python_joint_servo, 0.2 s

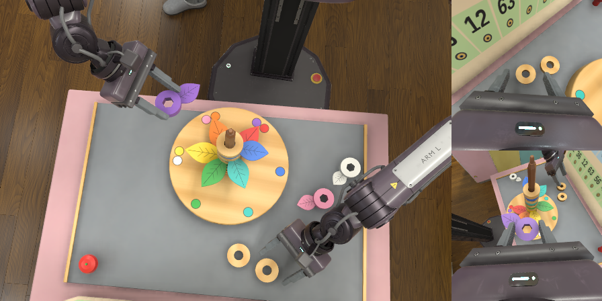R joints 99 89 -85 121 -67 35 57, 415 -239 295, 14 66 -74, 98 -21 0, 50. L joints 83 25 -113 68 -21 2 94, 690 36 72, 49 -47 -73, -69 -72 0, 73. Torso joints 759. Base. Camera 676 -86 1044, -24 -3 -97, -15 99 0
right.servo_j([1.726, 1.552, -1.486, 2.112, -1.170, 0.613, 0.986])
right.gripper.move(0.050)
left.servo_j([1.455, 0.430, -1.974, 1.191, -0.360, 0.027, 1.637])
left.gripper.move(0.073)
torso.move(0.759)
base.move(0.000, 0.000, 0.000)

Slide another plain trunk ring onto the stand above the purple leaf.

right.servo_j([1.818, 1.367, -1.454, 2.036, -1.237, 0.684, 1.033])
right.gripper.move(0.040)
left.servo_j([1.456, 0.431, -1.974, 1.192, -0.360, 0.027, 1.637])
